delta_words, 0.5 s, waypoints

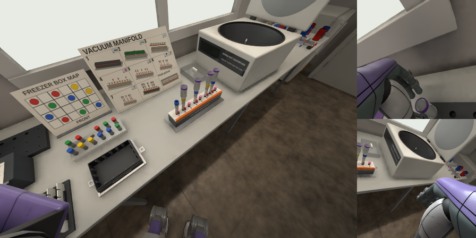R 397 131 104, 0 100 0, 21 0 98, 96, tips 15 -12 123, 21 106 124, 4 106 125, -13 107 122. L -808 398 154, 0 100 0, 92 0 -38, 35, tips 14 -22 125, 24 -72 125, 6 -72 125, -10 -40 66. Base. Head 12 54. Camera 1245, 0 81 58, 100 0 0

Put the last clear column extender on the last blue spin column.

R right 0t500500500i500500500r500500500 L down 11 close 1t501497500i500502500m500502500r500500500 B500500500 E501500
